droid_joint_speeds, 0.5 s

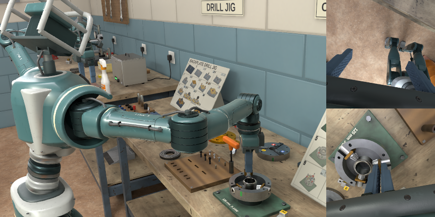R joints 92 68 -95 89 -89 87 61, 470 -425 98, -1 -1 -100, 65 76 -1, 5. L joints 16 123 14 127 -46 93 -143, 269 318 312, 0 0 -100, 0 -100 0, 110. Torso joints 394. Base. Camera -267 -1118 628, 51 80 -31, 83 -55 -7

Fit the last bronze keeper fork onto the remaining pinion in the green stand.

[0.00, 0.00, 0.01, 0.01, -0.01, 0.01, 0.01, 1.00, 0.00, 0.00, 0.00, 0.00, 0.00, 0.00, 0.00, 0.00, 0.000, 0.000, 0.000, 0.000]
